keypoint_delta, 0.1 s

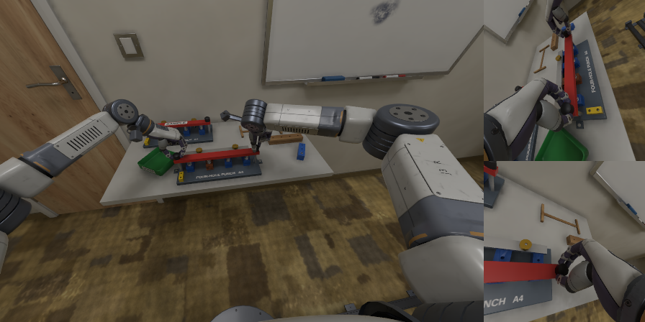R 57 427 532, 1 100 0, 32 0 95, 19, tips 15 30 124, 24 64 125, 6 64 124, -9 41 58, -21 40 53. L -255 426 482, -1 100 0, -86 -1 -52, 19, tips 15 -29 124, 24 -63 125, 6 -64 125, -10 -40 58, -21 -40 53. Base. Head -9 44. Camera 517, 0 69 72, 100 0 0

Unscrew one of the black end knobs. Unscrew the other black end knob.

R501498501512500513483500487t502523492i498489497m499490496r500501499l500501498 L499499500521501501483500500t501484495i498509497m500506498r500499499l500499499 B500500500
